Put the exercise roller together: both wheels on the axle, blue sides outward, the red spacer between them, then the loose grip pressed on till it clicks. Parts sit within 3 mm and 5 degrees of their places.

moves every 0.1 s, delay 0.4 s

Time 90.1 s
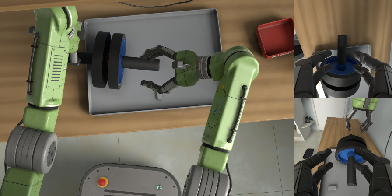C581 R496769313412547506499486599051t519466647i518534647m482533647r482467647e529742235 L442776332494600500509500600052t518534646i518466646m482466646r482534646e431729257

done
